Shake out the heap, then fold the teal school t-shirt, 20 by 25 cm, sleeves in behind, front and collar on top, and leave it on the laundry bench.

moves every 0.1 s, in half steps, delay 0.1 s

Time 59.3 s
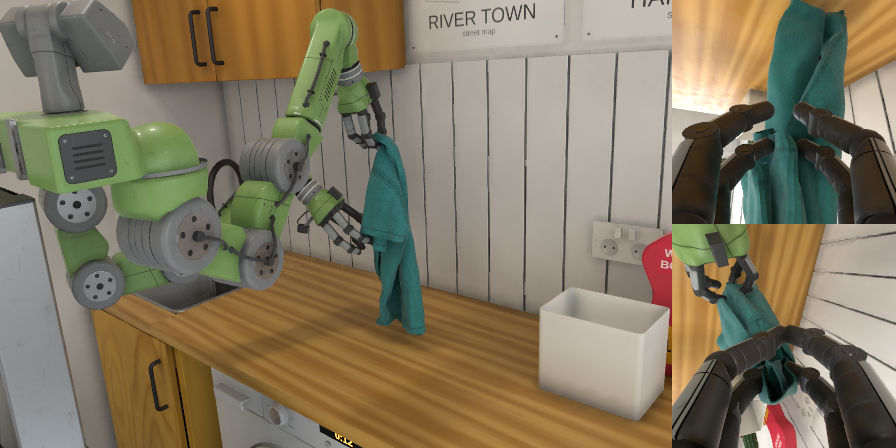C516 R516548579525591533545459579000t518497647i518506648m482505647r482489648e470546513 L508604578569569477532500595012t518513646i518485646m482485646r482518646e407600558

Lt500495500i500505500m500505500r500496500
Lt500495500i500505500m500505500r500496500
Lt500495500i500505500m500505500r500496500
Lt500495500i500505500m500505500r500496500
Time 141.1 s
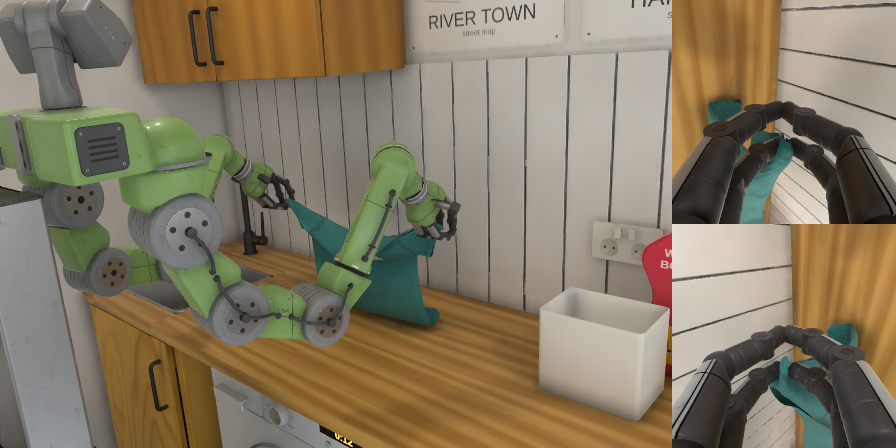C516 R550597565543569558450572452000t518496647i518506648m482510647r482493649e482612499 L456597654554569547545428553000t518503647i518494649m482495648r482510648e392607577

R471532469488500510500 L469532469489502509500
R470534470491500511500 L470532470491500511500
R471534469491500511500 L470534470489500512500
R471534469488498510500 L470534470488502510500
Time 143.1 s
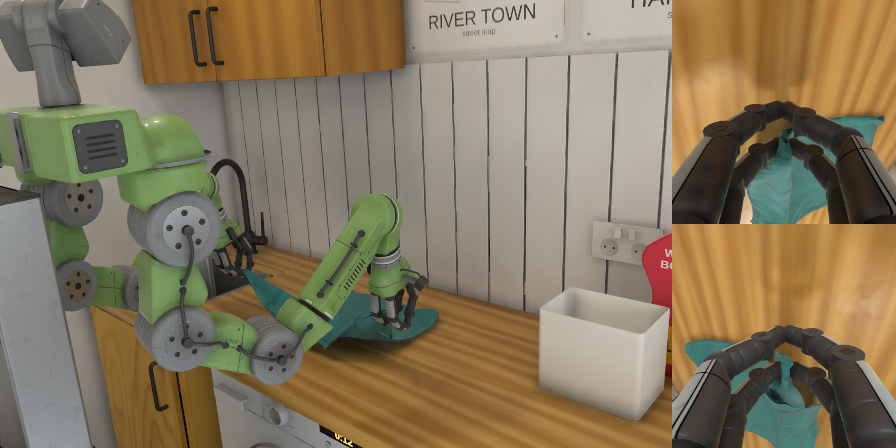C516 R521634534512596526433527430000t518496647i518506648m482510647r482494648e462619483 L426634623524596514565473571000t518503647i518494649m482494648r482509647e378615558

R491510489495500504500 L491510489495500504500
hold
hold
hold
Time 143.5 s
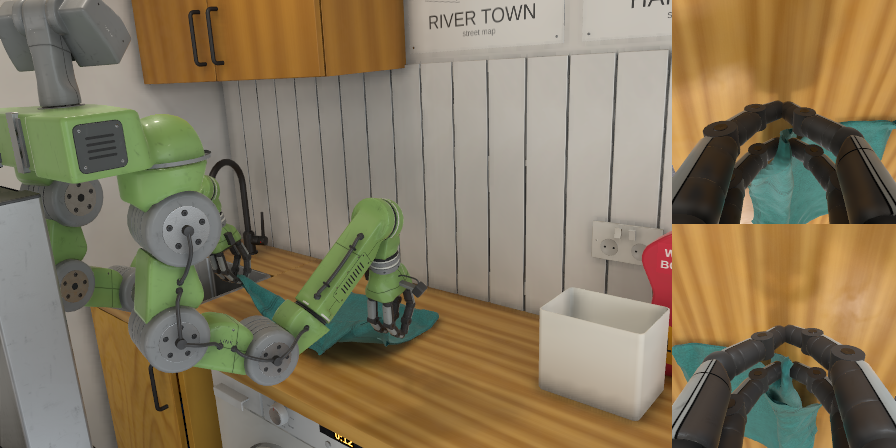C516 R520636533510597524433524430000t518496647i518506648m482510647r482494648e461619482 L425636622523597512565476572000t518503647i518494649m482494648r482509647e378615557

hold
hold
hold
hold
hold
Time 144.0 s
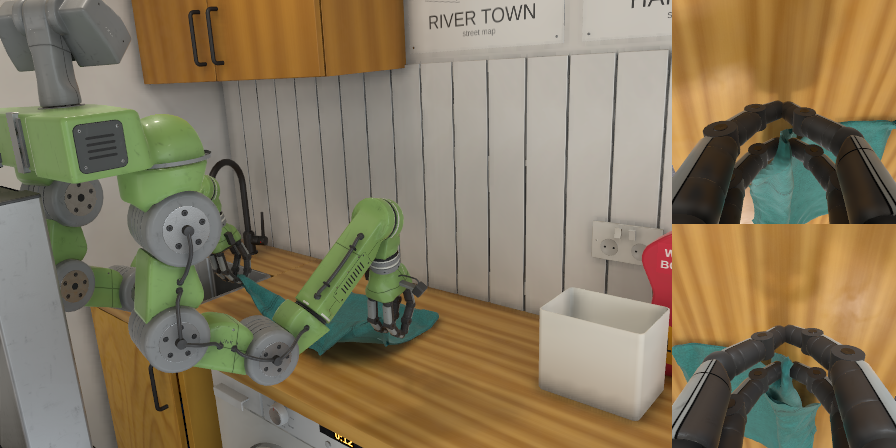C516 R520636532510597524433524430000t518496647i518506648m482510647r482494648e461619482 L425636622523597512565476572000t518503647i518494649m482494648r482509647e378615557

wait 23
R503506500498500501500 L500506503
R505514503 L502514506498500501500
R508522506497500503500e508502506 L506522508497500503500e505500509
R511528509495500504500e506498508 L508528509495500504500e509500511
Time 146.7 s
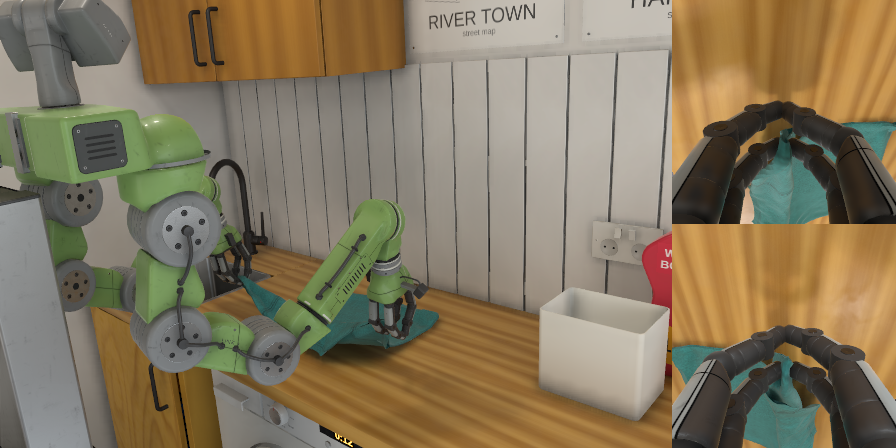C516 R521638533510597523433523430000t518496647i518506648m482510647r482494648e462619483 L425638623522597511566477572000t518503647i518494649m482494648r482509647e378615558

R511532509495500504500e508496509 L509532511495500504500e510504512
R509534508495500504500e508498509 L506534510495500504500e510508515
R508532506495500504500e509496508 L505534509494502505500e510508515
R507534505494500505500e509498508 L504536507495502507500e512506514
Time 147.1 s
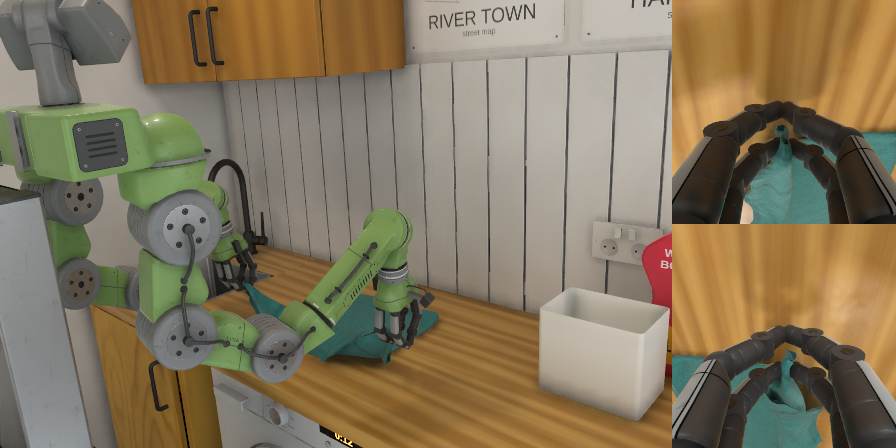C516 R524645535506598519432518429000t518496647i518506648m482510647r482494648e463618484 L427645625519598507566482573000t518503647i518494649m482494648r482509647e380616561

R507534505494498505500 L504534507495500507500
R508534504494498505500 L504534507494500505500
R507534502494500508500 L502534506492500506500
R504534502494500508500 L502534506494500508500
